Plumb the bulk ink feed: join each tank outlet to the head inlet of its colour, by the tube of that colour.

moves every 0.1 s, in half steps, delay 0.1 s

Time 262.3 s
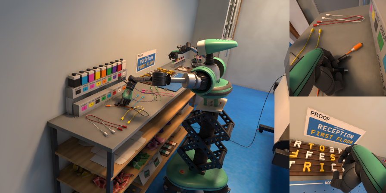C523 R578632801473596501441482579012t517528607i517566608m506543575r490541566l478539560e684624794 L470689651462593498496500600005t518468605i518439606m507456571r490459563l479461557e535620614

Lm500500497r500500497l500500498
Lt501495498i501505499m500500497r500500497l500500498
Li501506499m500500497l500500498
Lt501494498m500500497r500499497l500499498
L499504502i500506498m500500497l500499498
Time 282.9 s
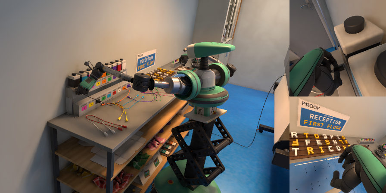C523 R597632771474596510468482593012t517528607i517566608m506543575r490541566l478539560e695625733 L408653605468594515543500590000t515463605i518441608m506455563r490458556l478459551e504612571

L491500509499498497500
L488500514497496496500
L486498518499496497500
L485500517500496500500
L485500517500498500500
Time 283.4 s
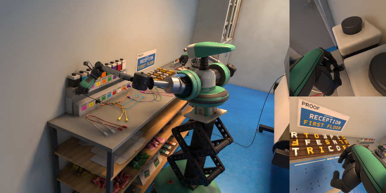C523 R598631771474596510468482593012t517528607i517566608m506543575r490541566l478539560e695625733 L408653606469594513540500592000t514462605i518441608m506455563r490458556l478459551e503612574

hold
hold
hold
L486502518500500500500
L485504521500498500500
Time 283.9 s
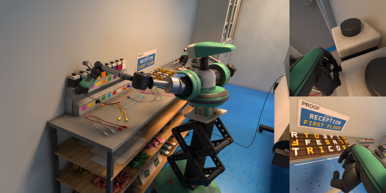C523 R598631771474596510468482593012t517528607i517566608m506543575r490541566l478539560e695625733 L408653606469594513538500592000t512462605i518441608m506455563r490458556l478459551e503612576

L485502521500498500500
hold
L490502515
hold
hold
L493502510498508499500
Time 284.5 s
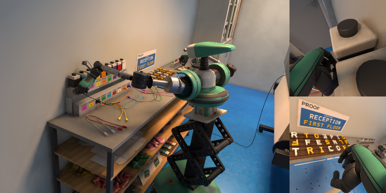C523 R598631771474596510468482593012t517528607i517566608m506543575r490541566l478539560e695625733 L407653607469594512536500593000t512461604i518440608m506455563r490458556l478459551e502611578

L496500503498512499500
L501500498500512500500
L504500497500510500500
L504500497
L501500498501504498500
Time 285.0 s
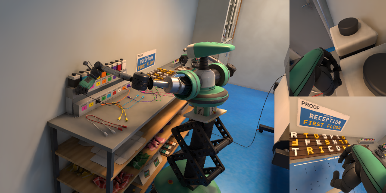C523 R597632772475596509468482593012t517528607i517566608m506543575r490541566l478539560e695625733 L407653606469594514542500591000t514462605i518441608m506455563r490458556l478459551e503612574

hold
hold
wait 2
Lt503486492i503515492
L498500499t499500500i500501500
Lt500501500i500499500
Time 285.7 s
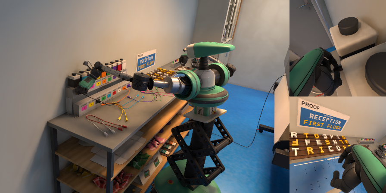C523 R597632772475596509468482593012t517528607i517566608m506543575r490541566l478539560e695625733 L407653606470594515544500590000t515463605i518441608m506455563r490458556l478459551e504612573

Lt500501500i500498500
L498502499t501501499i500498499
Lt500502500i500498500
Lt501508502i499494500m500501504r500501502l500500502
Lt502510502i499495500m500501506r500502506l500501503
Lt502506501m500500506l501502506
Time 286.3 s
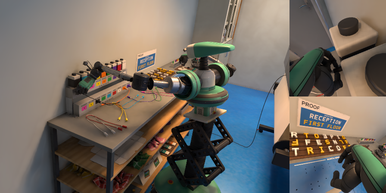C523 R597632772475596509468482593012t517528607i517566608m506543575r490541566l478539560e695625733 L407653606470594515544500590007t515468606i518436608m506455564r490458557l478459551e504612573

L503496499t501501500m500500506
L512488495m500501505r500500502l500500503
L527480487r500500502l500500502
L549472475m500500502r500500502
L565470466497506501500r500500502
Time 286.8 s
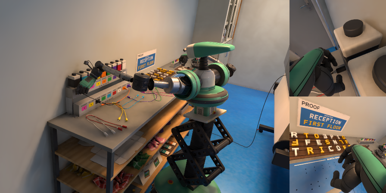C523 R597632772475596509468482593012t517528607i517566608m506543575r490541566l478539560e695625733 L410651605470594515544500590013t517473607i517433608m506457573r490460563l478460558e505612570

L571472462495516502500r500500502l501500501
L571478462492526503500t501500500
L571484462490532502500
L568486463489532503500e559556433
Re500500500 L567488465491532504500e560564443
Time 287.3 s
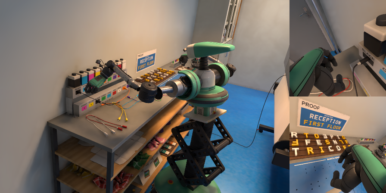C523 R597632772475596509468482593012t517528607i517566608m506543575r490541566l478539560e695625733 L427645595470594515558506581013t517473607i517433608m506456574r490460566l479461559e516621550

L561494468492530503500
L551494474494524504500
L539500477495518502500
L525498486497512501500
L513498493499506502500
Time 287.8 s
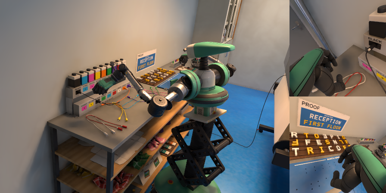C523 R597632772474596509468482593012t517528607i517566608m506543575r490541566l478539560e695625733 L442643587470594515575513565013t518473607i517433608m506456574r490460566l479461559e530634538

L505500498
hold
hold
B500497503
B502487514
